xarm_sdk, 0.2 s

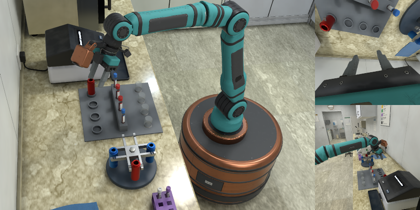R 829 177 212, 42 19 -89, -39 92 1, 54. Camera 1034 1313 1225, -27 -66 -70, -95 31 8
arm.set_servo_cartesian([828.6, 176.7, 212.1, 179.2, 27.1, -157.6])
arm.set_gripper_position(419)

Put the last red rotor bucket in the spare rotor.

arm.set_servo_cartesian([827.8, 111.5, 191.2, 180.0, 26.7, -169.2])
